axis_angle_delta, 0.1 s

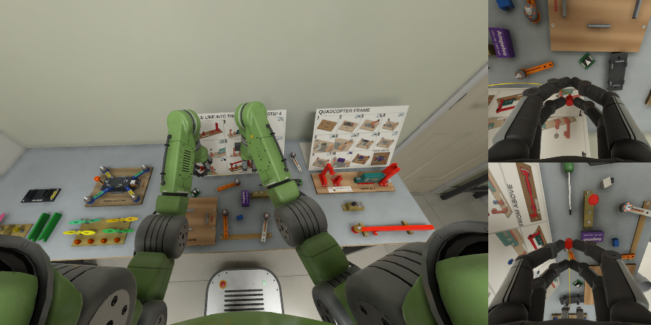R 516 -33 163, 0 0 -100, -100 0 0, 9, tips 18 -14 146, 18 11 146, -18 4 146, -18 -7 146. L 513 164 142, 0 -1 -100, -1 100 -1, 0, tips 18 8 146, 18 -5 146, -18 -13 146, -18 14 146. Base. Head -2 54. Camera 108 0 747, 59 -2 -81, -3 -100 0

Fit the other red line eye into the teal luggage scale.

right position: 0.0 -0.1 0.0; rotation: 0.92 -0.39 -0.02 0.1; gripper: 0.0; thumb: 0.0 0.9 -0.4; index: 0.0 -1.2 -0.6; middle: 0.0 -1.3 -0.6; ring: 0.0 1.2 -0.6
left position: 0.0 -0.1 0.0; rotation: 0.92 -0.40 -0.04 0.1; thumb: 0.0 -0.3 -0.1; index: 0.0 0.4 -0.2; middle: 0.0 0.5 -0.2; ring: 0.0 -0.4 -0.2
base: -1.5 -6.0 0.0
